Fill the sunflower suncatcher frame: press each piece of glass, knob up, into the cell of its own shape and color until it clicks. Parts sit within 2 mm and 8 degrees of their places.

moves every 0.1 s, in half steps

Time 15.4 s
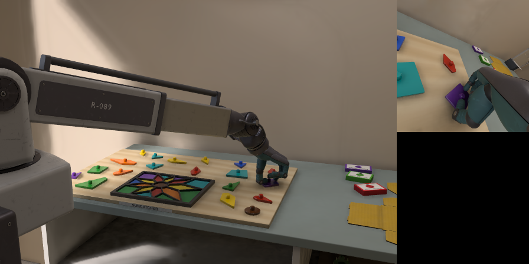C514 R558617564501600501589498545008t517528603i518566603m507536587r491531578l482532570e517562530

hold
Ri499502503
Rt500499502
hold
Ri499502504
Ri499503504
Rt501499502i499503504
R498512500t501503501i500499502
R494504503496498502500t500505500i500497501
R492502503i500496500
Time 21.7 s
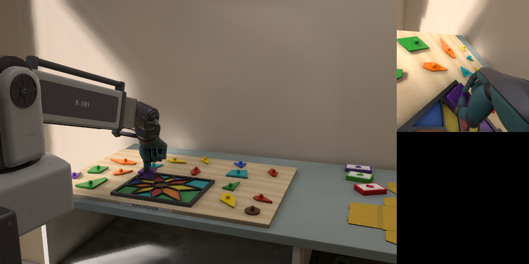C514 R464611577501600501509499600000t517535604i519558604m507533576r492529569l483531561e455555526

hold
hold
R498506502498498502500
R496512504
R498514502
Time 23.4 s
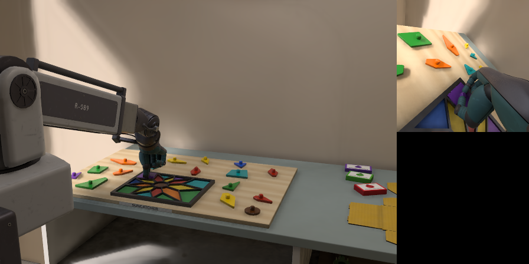C514 R463616577500600500508500600000t518535604i519558603m507533576r492529569l483530561e455559527

R502486500t500502499i500497499
R502488500
Rt500504498i501497498
Ri501497499
hold
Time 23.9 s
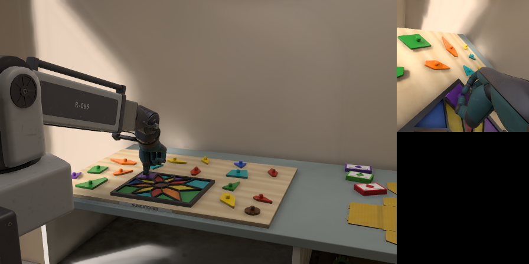C514 R463614577500600500508500600000t518537604i520556602m507533576r492529569l483530561e455558526

R502498502
R502488502t500501499i500500499r500500499
R504478504t500499500i500501500r500500501l500500501
R510472517500502500500t500495502i499506502m500501504r500501503l500500502
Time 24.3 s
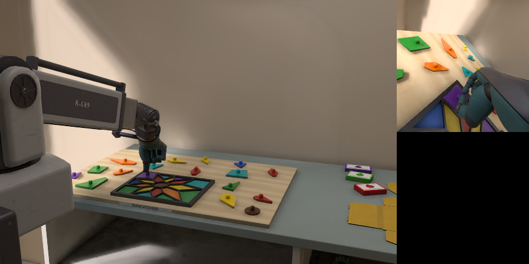C514 R463612577500600500508500600000t518538603i520555602m507533576r492529569l483530561e455556527

R518474536500506500500t499492501i498509503m500502508r499501506l500501506
R527478561500510500500t500491501i498511502m500502508r499501506
R538482582502514500500m499502506r500501503l500501505
R546488599502516498500t500497500r500501503l500501504
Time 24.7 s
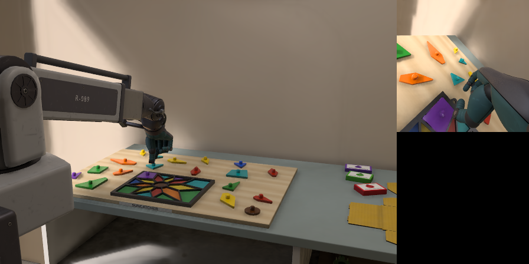C514 R469607589500600500515500599007t518528604i518566605m507535584r491531576l483531567e459552538

R549496607500516498500m500501502
R548504605500516500500m500501502
R543506594502516500500l500501502
R534510573502512500500
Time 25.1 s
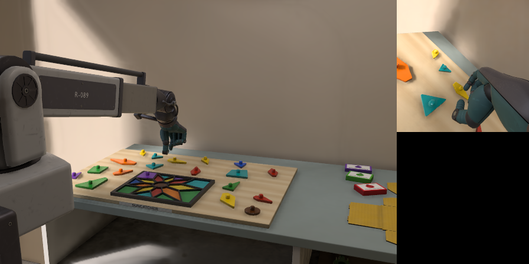C514 R478606611500600500527500596009t518528604i518568605m506536587r491531578l482532569e466553560

R524512552502510498500
R515516528
R508518513502502500500
R505518506
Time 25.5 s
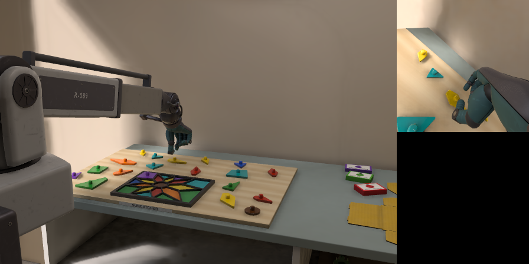C514 R482610619501600501531499595009t518528604i518568605m506536587r491531578l482532570e468556568

R502514502
R502510500
R500508498
hold
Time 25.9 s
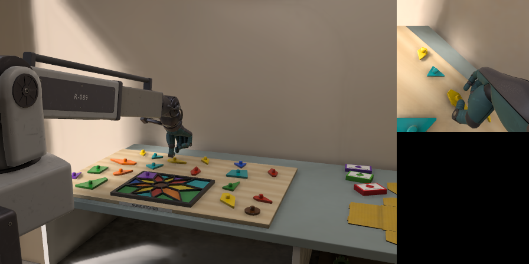C514 R482612619501600501531499595009t518528604i518568605m506536587r491531578l482532570e468558568

R502502500
hold
R502500500
Rt500502500i500499501
R500508500t500505500i500496500
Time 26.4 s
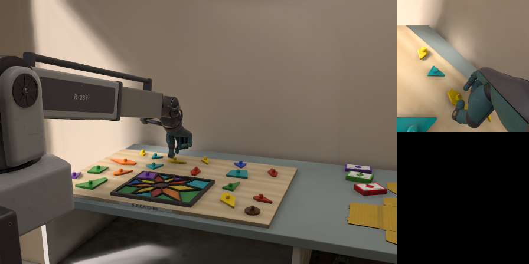C514 R482612619501600501531499595009t518528604i518567605m506536587r491531578l482532570e468558568

R500518498
R500522498i501495499
R502518500t500502500i501495499
R502510500i501495499
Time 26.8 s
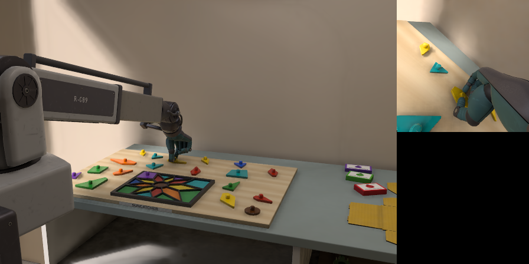C514 R482617619501600501531499595000t518533604i519561604m506536587r491531578l482532570e468562568

R502504500t500502500i500495499
Rt500503500i500496499
Rt500501500i500499500
Rt500501498i500498498m500499498r500499498l500500499
Rt500501498m500498496r500499496l501499496
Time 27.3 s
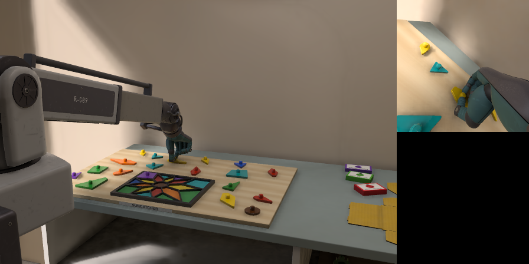C514 R482617619501600501531499595000t518534604i519558604m506536586r491531578l482532569e468562568

Rt500503498i501496498m500498496
Rm500498496r500499496l501499496
Rm500498496r500499496l501499496
R502496500m500498496r500499496
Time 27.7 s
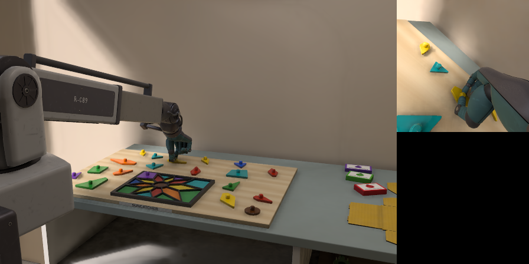C514 R482617619501600501531499595000t518536604i519558604m506533581r492530573l483531564e468562568

R502490500m500499496r500499496l501500497
R502486500
R500484500m500500497r500500497
R500486500
